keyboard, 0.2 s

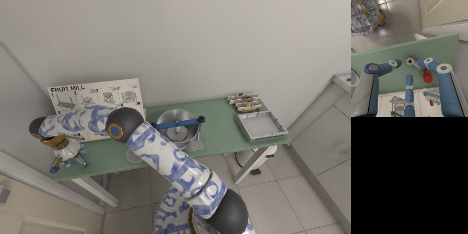R -437 670 302, 1 100 -1, -85 1 52, 39, tips 0 -28 146, 24 14 147, -24 14 147. Base. Head -11 50. Camera 1549, 0 77 64, 100 0 0

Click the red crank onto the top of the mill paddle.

> a1 f21 w2 x1
